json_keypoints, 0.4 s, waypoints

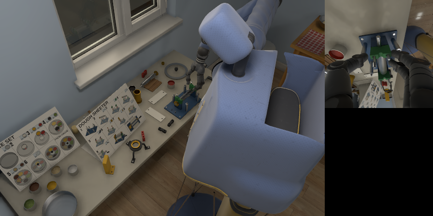R 338 -680 119, 11 35 -93, -84 53 10, 59, tips 0 -41 177, 15 41 178, -15 39 178. Base. Camera 46 692 1523, 23 -60 -77, -93 -35 0
{"arm": {"points": [324.9, -722.3, 230.3, 371.3, -701.3, 114.8, 305.2, -659.5, 122.6], "thumb": [0.0, -40.8, 176.6], "index": [15.2, 41.1, 178.5], "middle": [-15.2, 39.2, 178.1]}, "base": [0.0, 0.0, 0.000]}

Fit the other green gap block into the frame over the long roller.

{"arm": {"points": [341.9, -701.9, 277.6, 388.3, -691.7, 161.9, 328.4, -654.4, 162.7], "thumb": [0.0, -36.4, 176.6], "index": [15.2, 39.8, 178.2], "middle": [-15.2, 34.7, 178.1]}, "base": [0.1, 0.0, 0.001]}
